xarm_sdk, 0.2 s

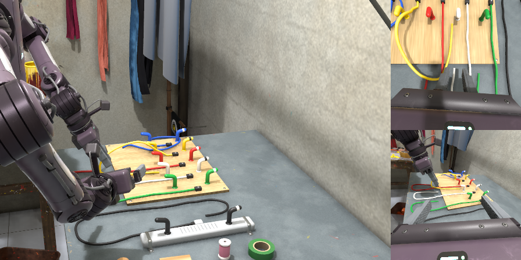R 330 -106 920, 39 89 -24, 91 -32 28, 110. L 329 146 837, 50 -3 -87, -5 -100 1, 26. Base. Camera 199 -1145 1466, 27 88 -38, 96 -28 3
right.set_servo_cartesian([329.5, -106.4, 919.8, 130.7, -68.3, 117.9])
right.set_gripper_position(850)
left.set_servo_cartesian([329.0, 146.1, 836.7, 179.5, -29.8, -2.9])
left.set_gripper_position(204)
base.move(0.0, 0.0, 0.0)

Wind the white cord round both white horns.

right.set_servo_cartesian([329.6, -106.4, 919.8, 130.6, -68.4, 118.0])
left.set_servo_cartesian([331.0, 146.2, 824.4, 179.8, -30.2, -2.5])
left.set_gripper_position(142)
base.move(-0.2, 0.0, 0.0)
